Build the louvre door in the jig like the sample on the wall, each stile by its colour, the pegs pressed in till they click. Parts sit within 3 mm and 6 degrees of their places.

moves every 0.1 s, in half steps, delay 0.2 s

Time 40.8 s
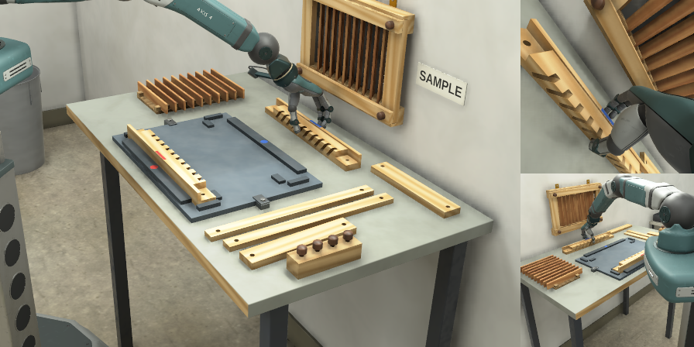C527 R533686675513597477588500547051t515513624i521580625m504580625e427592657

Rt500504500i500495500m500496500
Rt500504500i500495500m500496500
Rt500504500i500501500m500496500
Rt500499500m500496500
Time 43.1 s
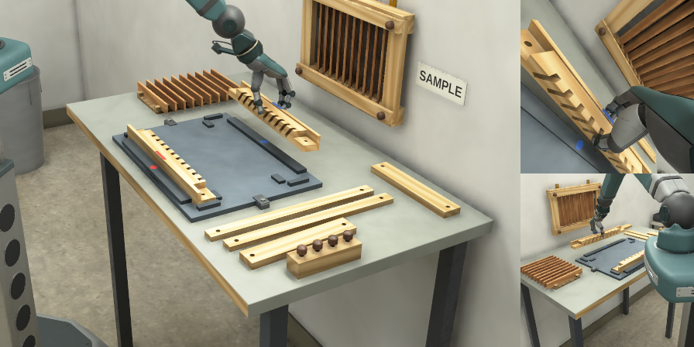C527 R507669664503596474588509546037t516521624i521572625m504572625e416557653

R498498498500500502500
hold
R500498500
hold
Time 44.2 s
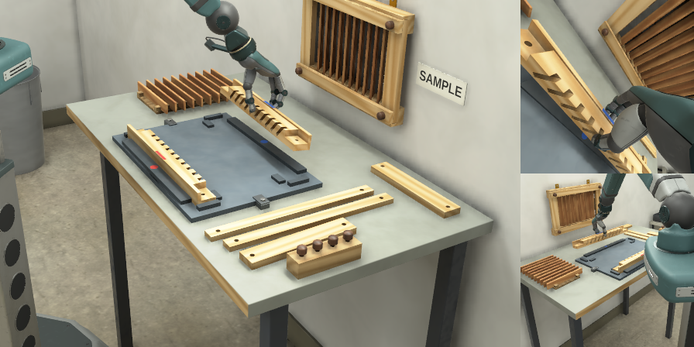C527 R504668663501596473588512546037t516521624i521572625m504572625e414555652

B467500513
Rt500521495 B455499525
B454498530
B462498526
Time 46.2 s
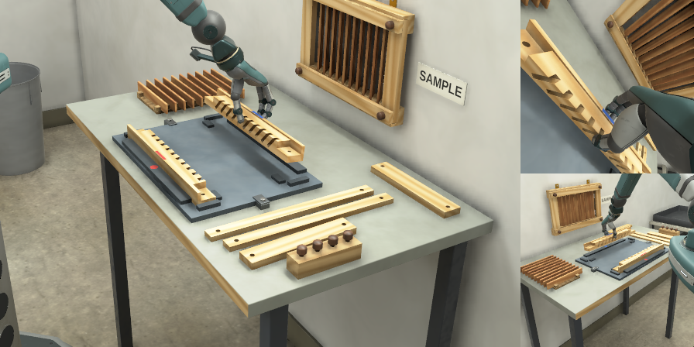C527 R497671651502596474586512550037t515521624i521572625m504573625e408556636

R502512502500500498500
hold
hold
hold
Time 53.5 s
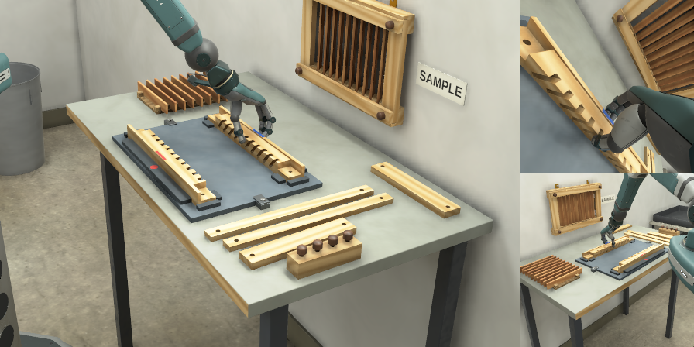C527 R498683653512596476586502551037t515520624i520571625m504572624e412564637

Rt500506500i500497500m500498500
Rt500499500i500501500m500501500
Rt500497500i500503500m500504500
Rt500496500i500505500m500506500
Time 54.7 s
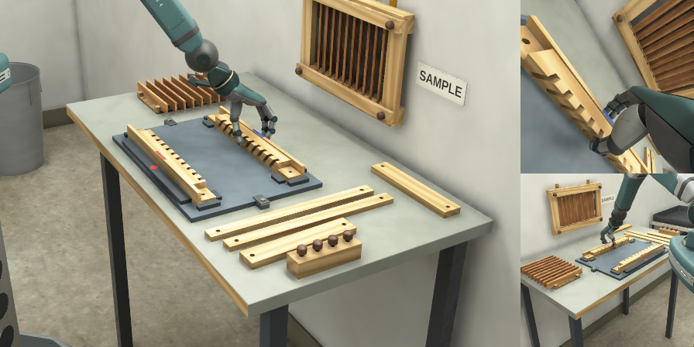C527 R498681653512596476586502551052t515513624i521580625m504581625e412562637

R481458596511498504500t500512500i500488500m500488500
R479486626513498504500t500511500i500488500m500487500
R477496636515498507500t500510500i500490500m500494500
R475498636515498507500t500504500i500495500m500494500
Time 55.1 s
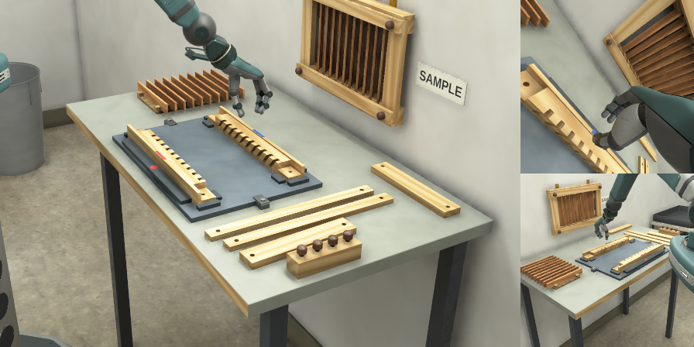C527 R496670669511598483586500551026t515526625i521567625m504567626e406556643

R473498635515498507500t500504500i500497500m500496500
R475500638515498507500t500502499i500498499m500497499
R475500640515498507500t501509497i500493498m500496498
R475500638515498507500t500501500i500499500m500499500
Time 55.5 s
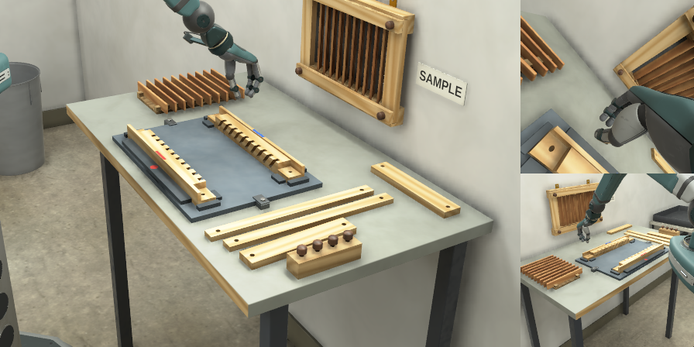C527 R491669693507599491585499552015t515532625i521561625m504561626e405558651

R473500637515500507500m500501501
R475500638515500509500i500503501
R475500636513500508500
R475500636513502508500
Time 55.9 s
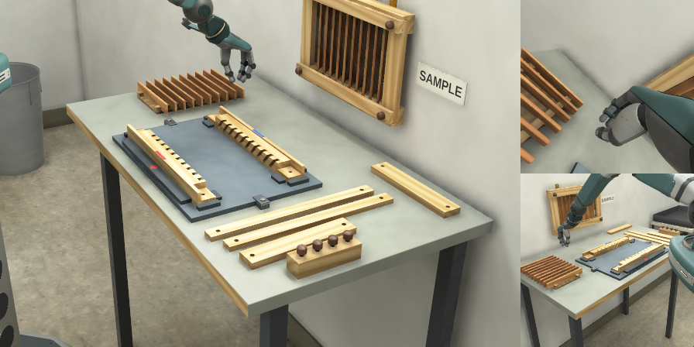C527 R485669724501600502585498552011t515534624i521560625m504560625e402566666

R476504632513502508500
R478520612511502508500
R483540582507502505500
R492544545506502503500
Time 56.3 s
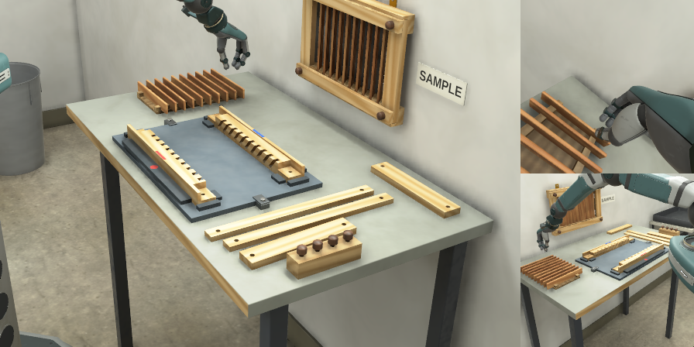C527 R481670748495599509586500552012t515533624i521560625m504561626e401575674

R496536520
R499518506
hold
R500500500
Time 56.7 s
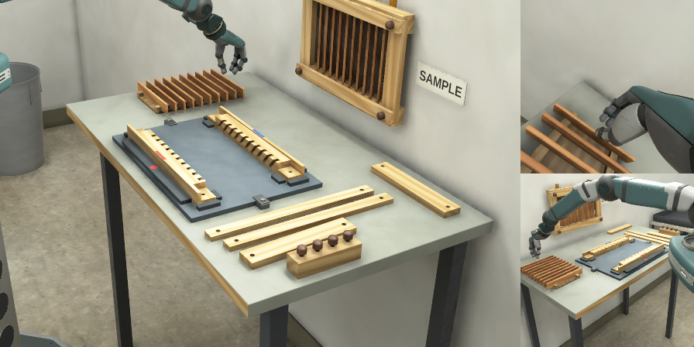C527 R479678757492599512586500551012t515533624i521560625m504561626e400589679

hold
hold
hold
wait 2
R498510498
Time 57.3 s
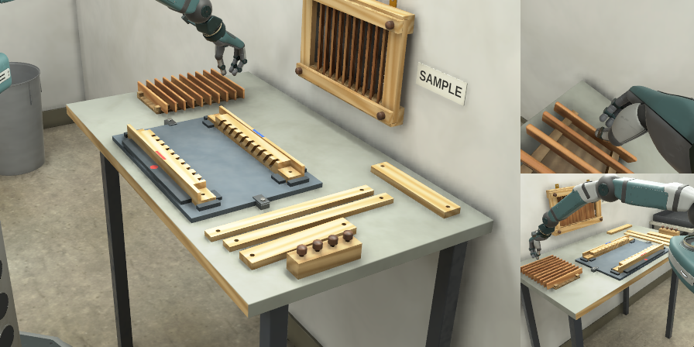C527 R479678757493599512586500551012t515533624i521560625m504561626e400589679

R498522498
R498530498
R500528498
R498518498
hold
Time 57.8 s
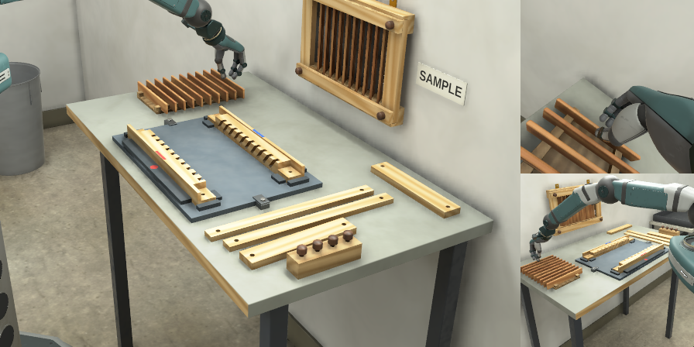C527 R479682756493599512586500551012t515533624i521560625m504561626e401591680

hold
R500500500t500506500i500496500m500494500
hold
Rt500506500i500496500m500494500
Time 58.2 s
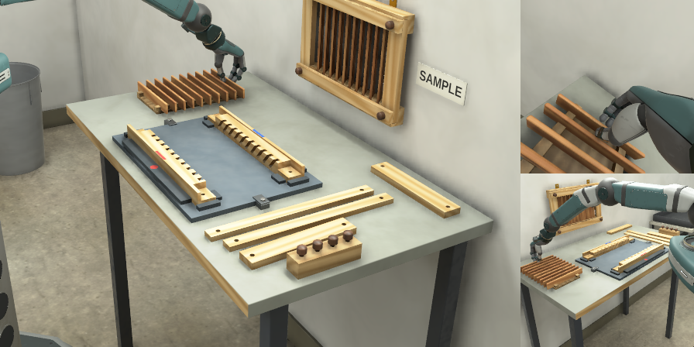C527 R479684756493599512586500551012t515533624i521560625m504561626e401592680

Rt500501500i500495500m500499499
Rt500503499i500499500m500498499
Rt501507497i499498498m501497498
Rt501512496i499496498m501496498
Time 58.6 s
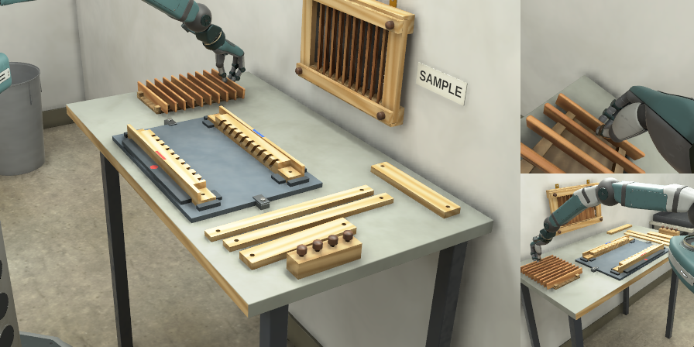C527 R479684756493599512586500551004t515537625i521556626m504556626e401592680

Rt501512496i499494498m501495498
Ri500494498m500495498
hold
hold
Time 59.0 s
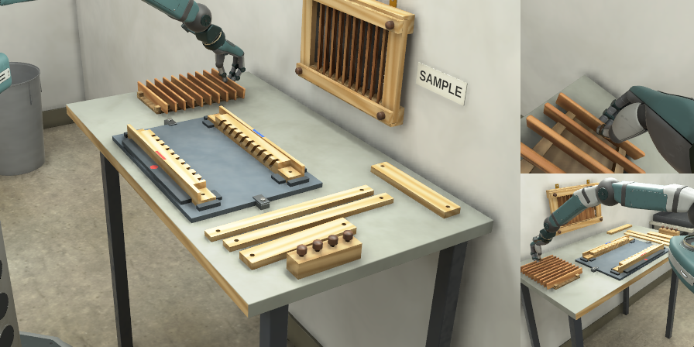C527 R479684756493599512586500551003t515538624i521556625m504556626e401593680

R500460500
R499424494500502502500
R496420457502516511500
R490450411502532521500
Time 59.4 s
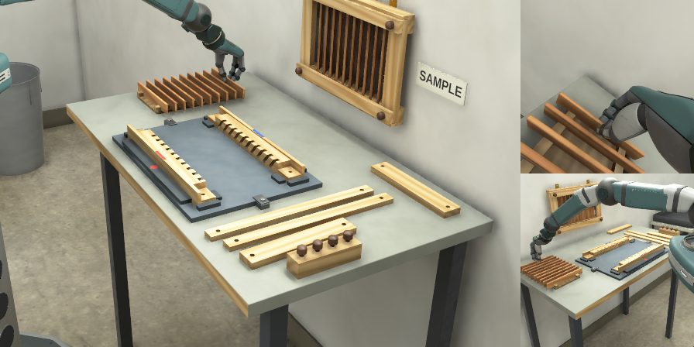C527 R479679756493599513586500551002t515538624i521556625m504556626e400586679

R487476382503544527500
R485492371505548529500
R484500365504552531500
R484502363505554529500
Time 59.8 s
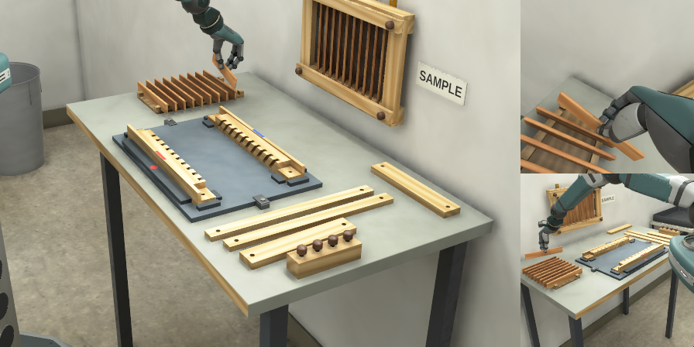C527 R477670742484597517594509534002t515538624i521556625m504556626e400571673

R485502361503556529500
R483502361503558529500
R483502361503558527500
R481504360503560527500
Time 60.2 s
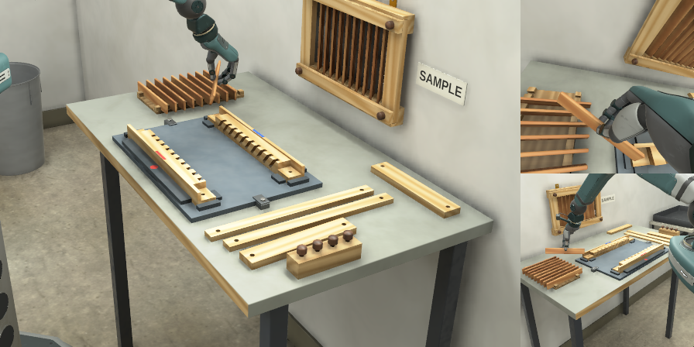C527 R473670715474592529596528499002t515538624i521556625m504556626e400559662

R480504362502560525500
R482502365502562525500
R482502365502562525500
R481502370502560523500
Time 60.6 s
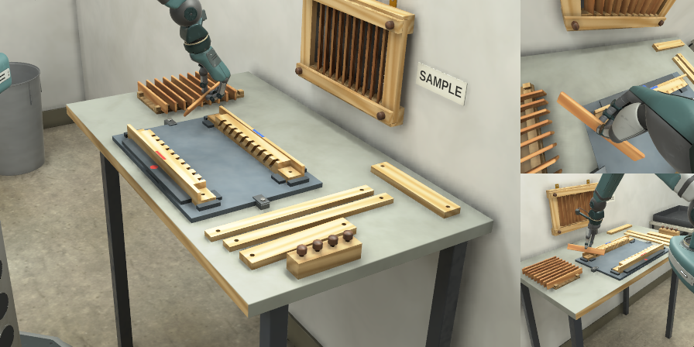C527 R469670689473586543581545462002t515538624i521556625m504556626e400550650

R482510385501554518500
R484518410501546516500
R490526445500528510500
R494526477
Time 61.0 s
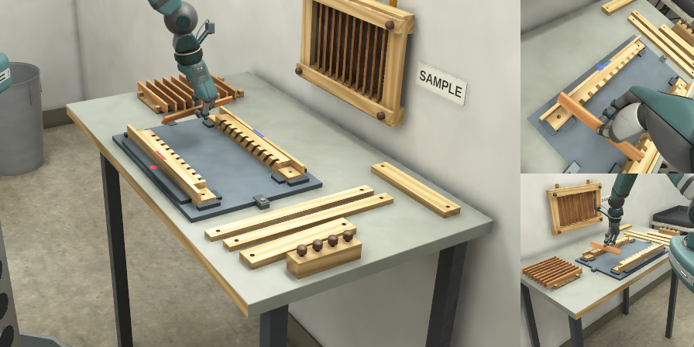C527 R465670664481582554552555435002t515538624i521556625m504556626e400546639

R497518495500502502500
hold
hold
hold
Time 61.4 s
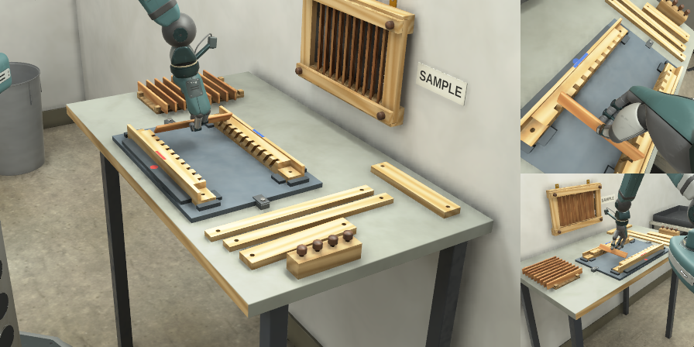C527 R464675657484581556540558429002t515538624i521556625m504556626e402548636

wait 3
R502502502500494498500
R501504504499490496500
R499508508
R494510509
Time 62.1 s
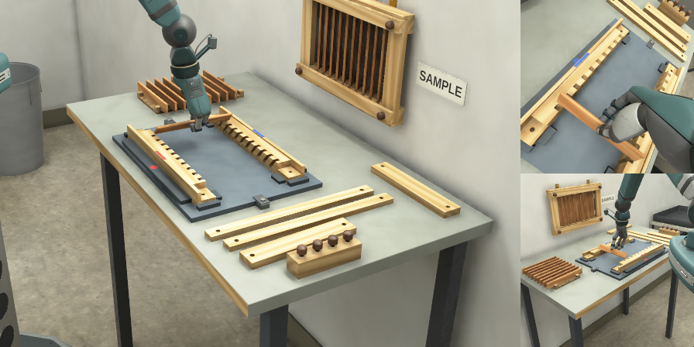C527 R464675657483581556542557430002t515538624i521556625m504556626e402548636

R494512509500500500500
R495512507
R493508503
R490504498
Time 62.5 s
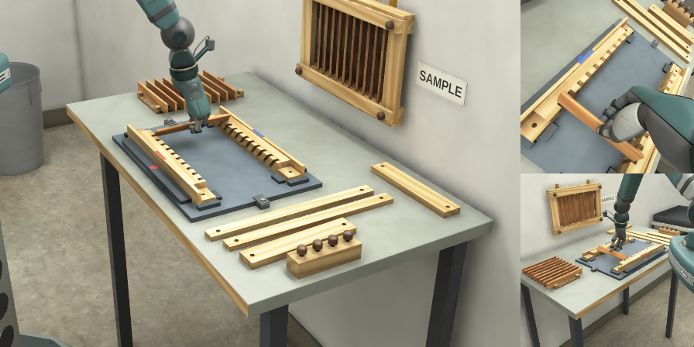C527 R463677659483581556544557431002t515538624i521556625m504556626e403549637

R489502496
R488504498
R493510505
R492518513
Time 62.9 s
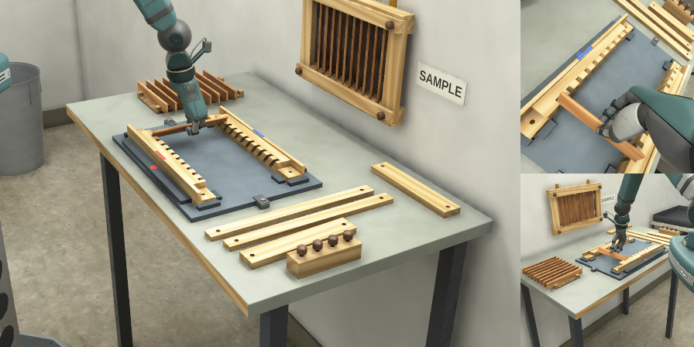C527 R461678659483581556544557431002t515538624i521556625m504556626e403549637

R491524517
R491522517
R494514511
R497506506500500500500
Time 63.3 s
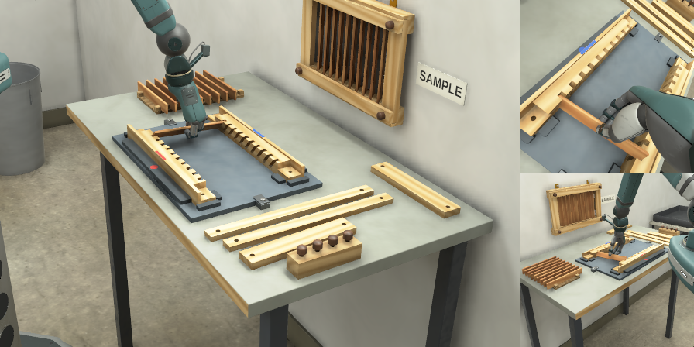C527 R460682662482581556544557431002t516538624i521556625m504555625e404550639

hold
R500500500
hold
Rt499510497
Rt499505498i500497499m500498499
Rt501500500i500500501m500499500
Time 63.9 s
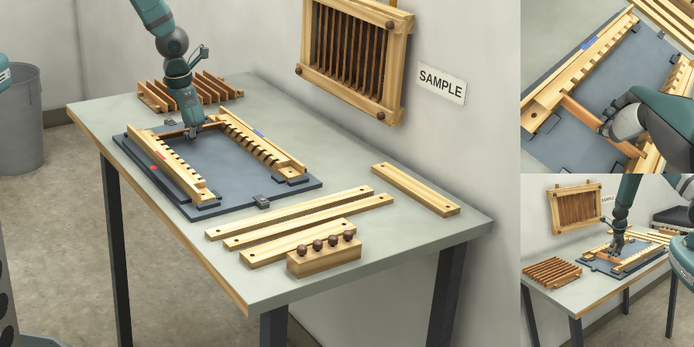C527 R459683663482581556544557431003t516538624i521556625m504556626e404551640

Rt500498500i500502500m500502500
Rt500496500i500504500m500504500
hold
Ri500502500m500504500
Rm500502500
hold
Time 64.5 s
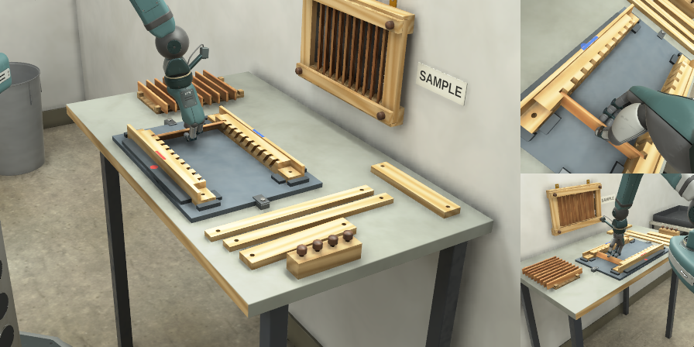C527 R459683663482581556544557431011t516534624i521560625m504559626e404551640

Rt499500500
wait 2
R509464485500504500500
R518432481500502498500
R521436520499482492500
R519466577499458486500
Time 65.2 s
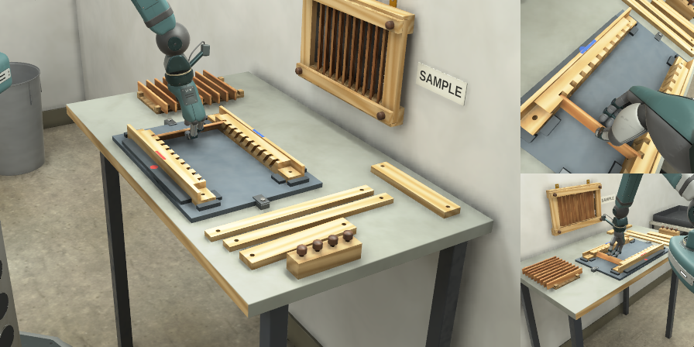C527 R461679661484581556543557430012t515534624i521560625m504561626e404550639

R520488613497444481500
R517496621498440479500
R515498621498440479500
R516498623498440477500
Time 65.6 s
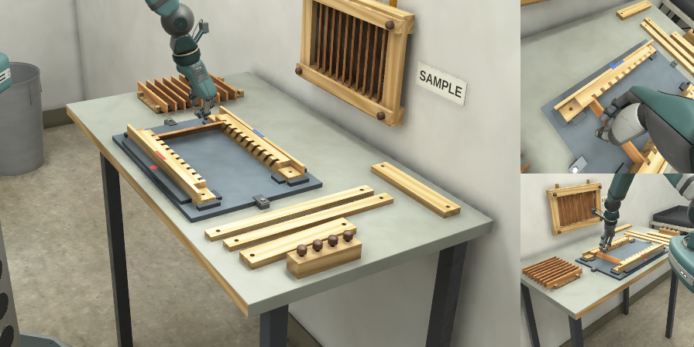C527 R465672676476584549567551446012t515534624i521560625m504561626e400547643

R515500629496442475500
R515500631496442475500
R513498630496442475500
R513498632497442473500
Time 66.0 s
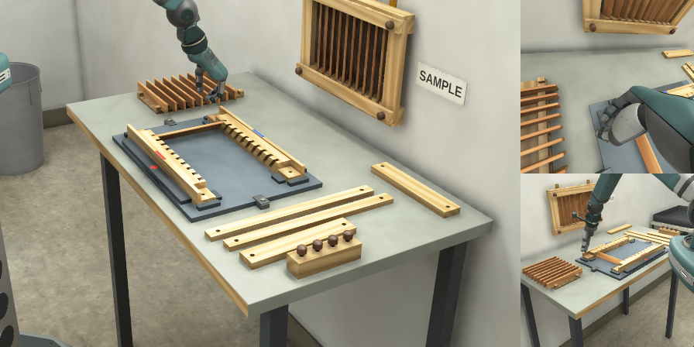C527 R468672700472589536590537479012t515534624i521560625m504561626e400552654

R512500634497444471500
R514500635495444471500
R513500632495446471500
R511502628497450471500
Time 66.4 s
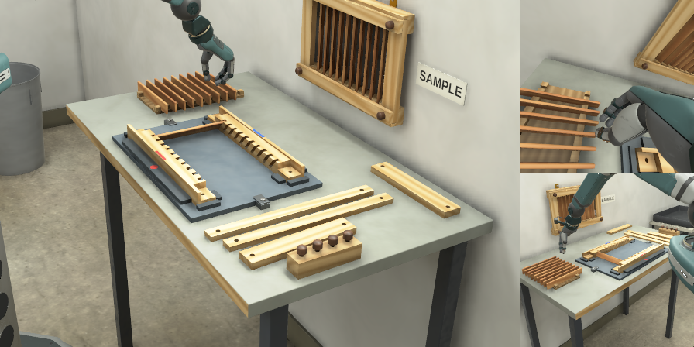C527 R471672729478595520596517521012t515534624i521560625m504561626e399563668

R507514607499460473500
R506526580500470480500
R502532547500482488500
R500528520
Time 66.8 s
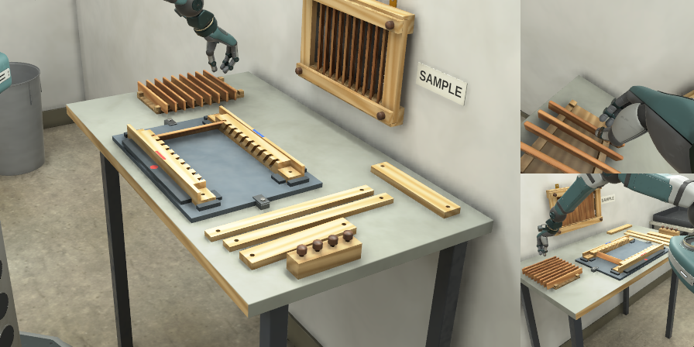C527 R473674749489599513588503546012t515534624i521560625m504561626e398573675

R499518504
R500506500
R500500500500500500500
R500500500
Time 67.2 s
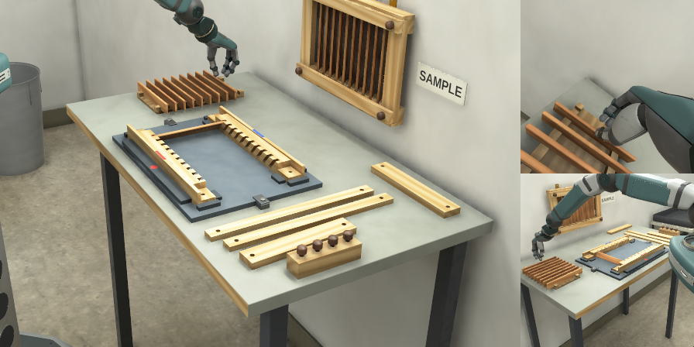C527 R474678753493599513586500551012t515534624i521560625m504561626e399580679

hold
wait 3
R498510500
R496522499
R496530499
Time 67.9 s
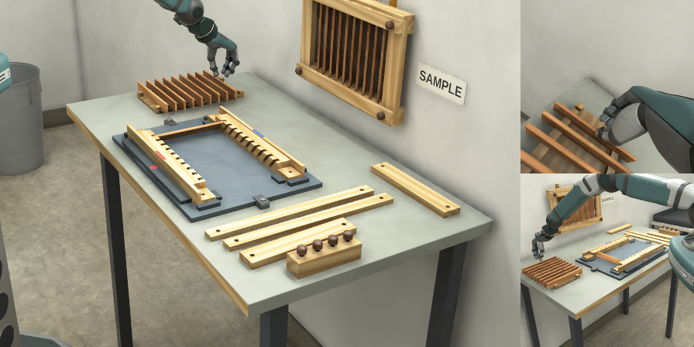C527 R474678753493599512586500551012t515534624i521560625m504561626e399580679

R500528500
R500520500
hold
hold
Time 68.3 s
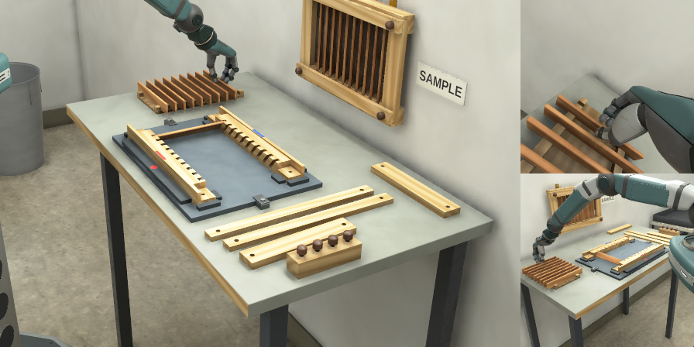C527 R473684753492599512586500551012t515534624i521560625m504561626e399584679

Rt500505500i500495500m500494499
hold
Rt500505500i500495500m500494500
Rt500500499i500498500m500498500
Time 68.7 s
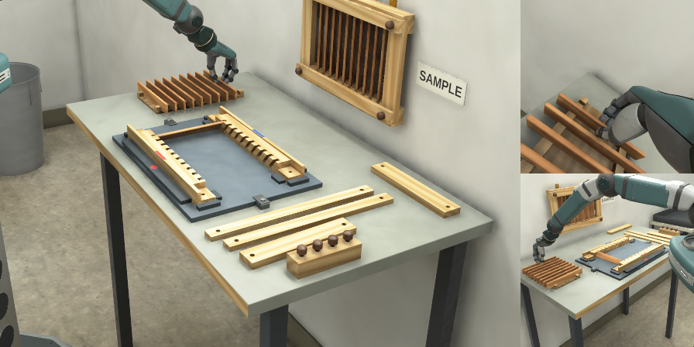C527 R473684753492599512586500551007t515536625i521558626m504558625e399584679

Rt501505498i499498499m500500499
Rt501509497i499495498m500499498
Rt501512496i499494497m500498498
Rm501497499
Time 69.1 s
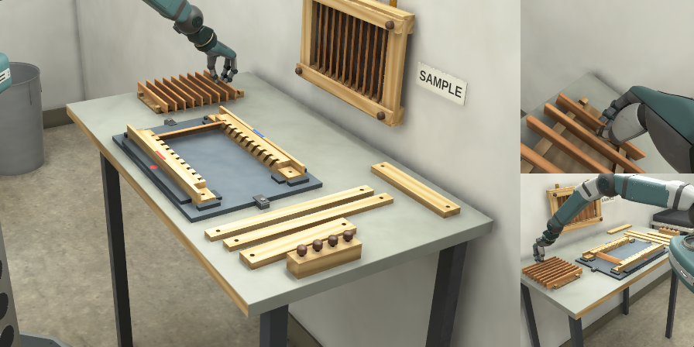C527 R473684753492599512586500551004t515537624i521556625m504556625e399584679

Rt501510497
hold
hold
R500460500
R499424492502504500500
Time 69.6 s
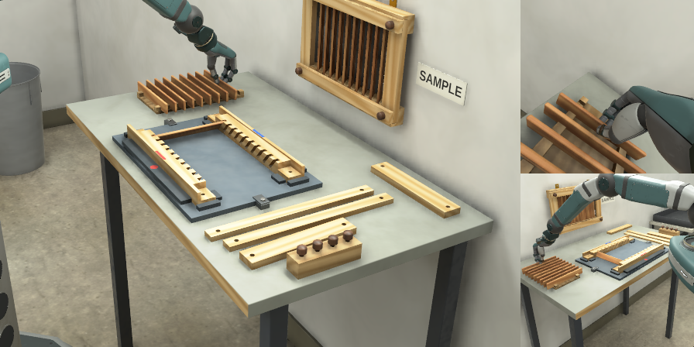C527 R473684753492599512586500551003t515538624i521556625m505556625e399584679

R498420453503516509500
R496450410502532521500
R497476380503544527500
R498494367503550529500
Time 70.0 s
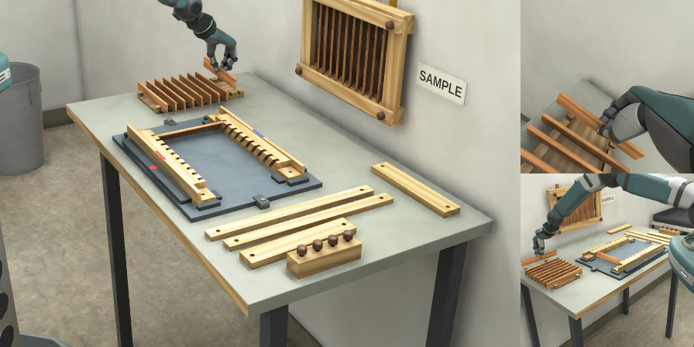C527 R473672747490598515589503545003t515538624i521556625m505556625e398570674

R496502363503552529500
R495502361503554529500
R495502359503556527500
R495502359503556527500
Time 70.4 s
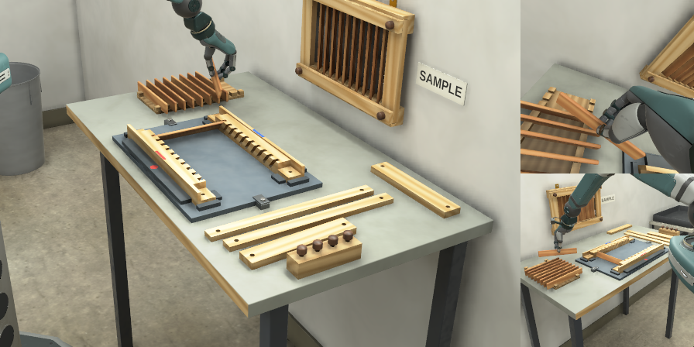C527 R472670721477594524597520512003t515538624i521556625m505556625e399558663

R495502359503558527500
R496504357503560527500
R494504357504562525500
R493502359502562525500
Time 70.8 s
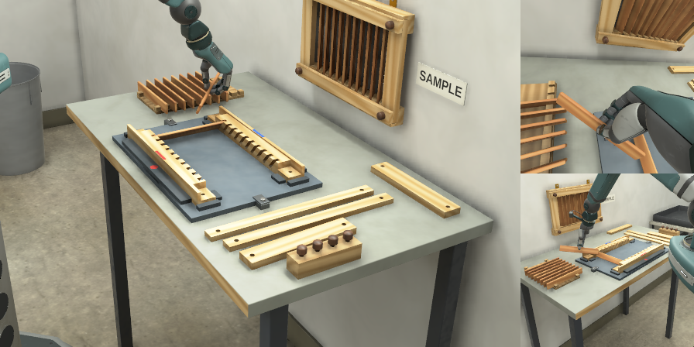C527 R470670698473590535591536480003t515538624i521556625m505556625e400552654

R493502360502562523500
R492504364502562523500
R491510381502554521500
R491516403501544516500
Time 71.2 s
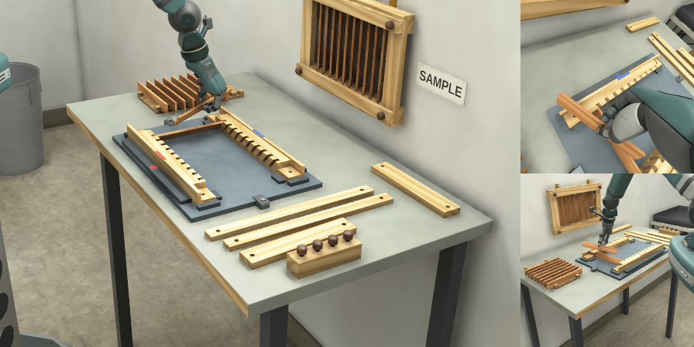C527 R469670671477584549567550446003t515538624i521556625m505556625e401548642

R492524442500526510500
R496526477499512504500t501509497i500494498m500496498
R499518496
hold
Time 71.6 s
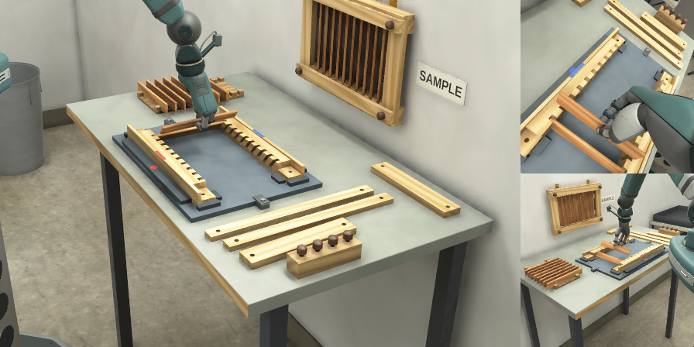C527 R467673652484581556542557429003t515538624i521556625m505556625e403548633

hold
hold
hold
hold
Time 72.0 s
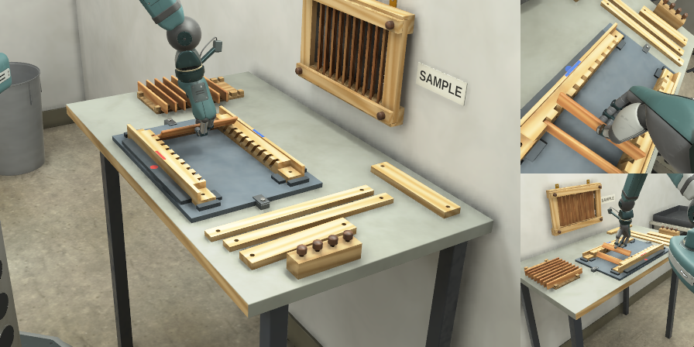C527 R467675651484581556541557429003t515538624i521556625m505556625e404549633

R500500500
R500500500500500500500
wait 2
R499502504500498500500
R497506508500496498500
R496508509500496498500
R497510508
R497510508
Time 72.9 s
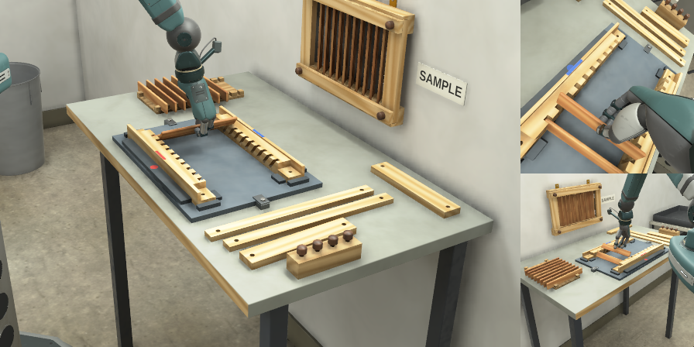C527 R467676652484582556542557429003t515538624i521556625m505556625e404549633

R495510507
R493508505
R490506500
R488504498
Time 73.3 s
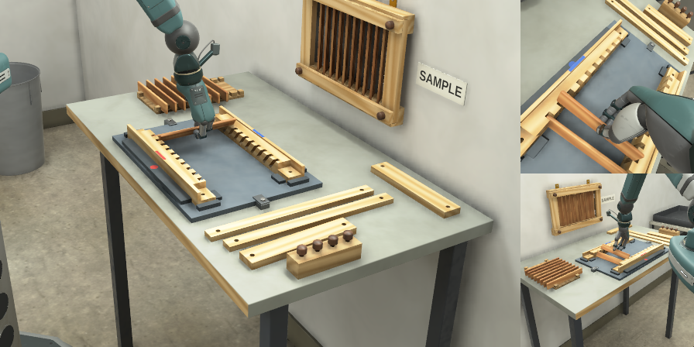C527 R466678654484581556543557430003t515538624i521556625m505556625e405550634

R488504498
R491510504
R492518513
R491522517
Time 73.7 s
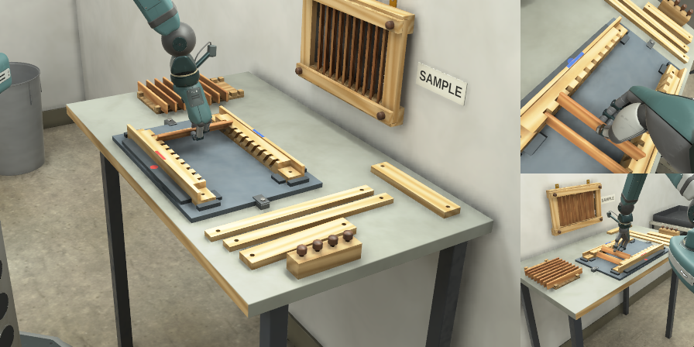C527 R464679654484581556543557430003t516538624i521556625m505556625e404550635

R491522517
R494514511
Rt499509497
hold
